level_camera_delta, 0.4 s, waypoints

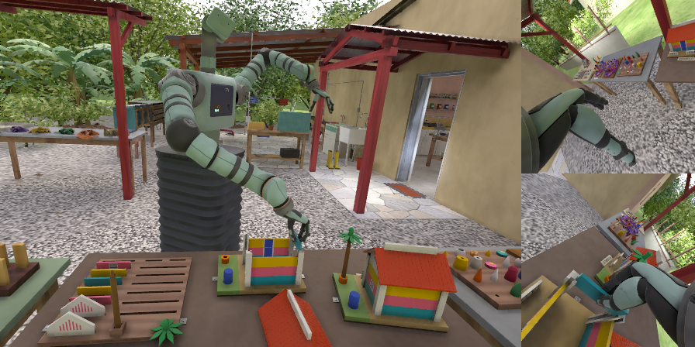R 143 432 777, 1 100 2, 100 -1 4, 2, tips 12 32 105, 18 46 106, 3 48 105. L 305 49 1384, 0 100 0, -93 0 38, 81, tips 13 10 103, 18 -89 104, 3 -90 105. Base. Camera 1280, 2 27 96, 100 -6 0

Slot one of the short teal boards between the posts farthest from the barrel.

R500564500500500500498t502513496i499491497m500497498 L500500500 B500500500
